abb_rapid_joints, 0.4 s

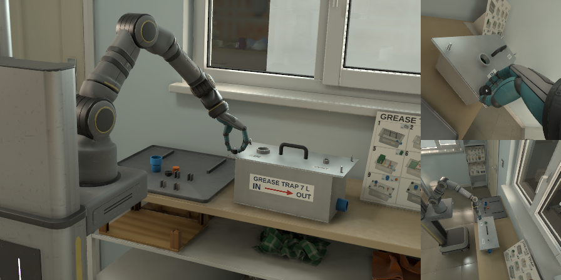R joints 12 33 -5 98 -48 44 101, 498 -220 172, 0 0 -100, 12 -99 0, 22, tips 13 22 105, 17 57 105, 3 55 105. Torso joints 576. Base. Camera -1105 -834 692, 88 38 -28, 41 -91 3
MoveAbsJ [11.7,33.3,-5.1,97.7,-47.6,44.2,101.4], vmax, fine, tool0;
g_MoveTo 21.6;
Set_thumb [12.6,21.6,104.7];
Set_index [17.3,56.6,105.5];
Set_middle [3.4,54.9,104.6];
Set_torso [576.0];
Set_base [0.0,0.0,0.0];

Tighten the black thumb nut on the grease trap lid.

MoveAbsJ [12.0,32.9,-5.0,98.4,-48.8,42.4,99.7], vmax, fine, tool0;
g_MoveTo 26.6;
Set_thumb [12.5,18.7,104.9];
Set_index [17.3,59.5,105.6];
Set_middle [3.3,57.2,104.8];
Set_base [0.1,0.0,0.0];
